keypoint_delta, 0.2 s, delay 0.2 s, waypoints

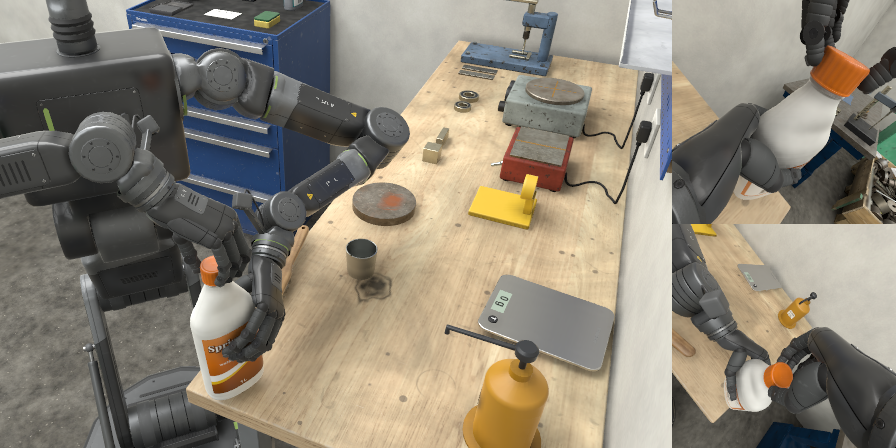R -161 546 622, 1 100 0, 100 -1 -3, 30, tips 16 22 124, 21 68 126, 4 66 126, -12 58 122, -28 61 109. L -167 683 617, -69 52 -51, -59 1 81, 51, tips 15 -14 124, 21 -80 125, 4 -81 125, -13 -82 121, -28 -79 109. Camera 1725, 1 60 80, 100 -1 0

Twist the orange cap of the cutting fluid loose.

R501500499513500502483501502t500520494i500487496m500492498r500500500l500500500 L501499501508498487490499512t504458486i499521496m500512497r501506499l499503500
